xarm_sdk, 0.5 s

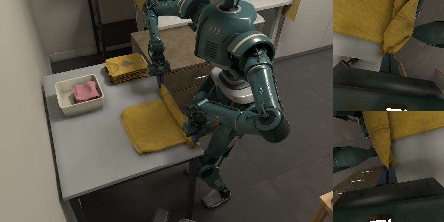R 256 -180 33, -1 17 -99, 100 0 -1, 3. L 261 233 36, 0 -9 -100, -100 0 0, 3. Base. Camera 694 967 988, -28 -68 -68, -92 38 0
right.set_servo_cartesian([255.9, -180.4, 33.1, -179.4, -9.8, 90.2])
right.set_gripper_position(25)
left.set_servo_cartesian([261.1, 233.0, 35.8, 179.8, -5.3, -90.3])
left.set_gripper_position(21)
base.move(0.0, 0.0, 0.0)

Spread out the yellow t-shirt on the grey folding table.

right.set_servo_cartesian([268.2, -181.1, 32.2, -179.4, -9.8, 89.7])
right.set_gripper_position(125)
left.set_servo_cartesian([272.4, 233.2, 35.4, 179.8, -5.3, -90.2])
left.set_gripper_position(0)
base.move(0.1, 0.0, 0.0)
